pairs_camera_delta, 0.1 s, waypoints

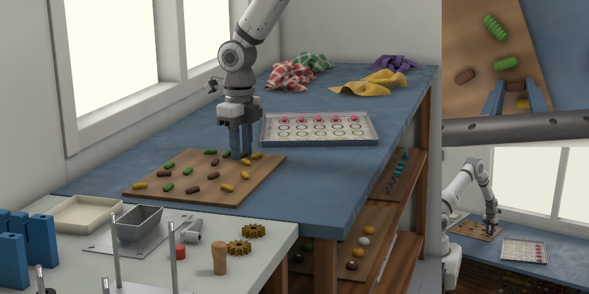R 47 11 1580, 5 96 29, 63 -25 73, 32. Base. Camera 490, -5 -96 -29

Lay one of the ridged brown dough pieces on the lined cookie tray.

position x=-1 y=-19 z=-6 grip=-1 | base forward=-1 left=+0 turn_left=+0.0
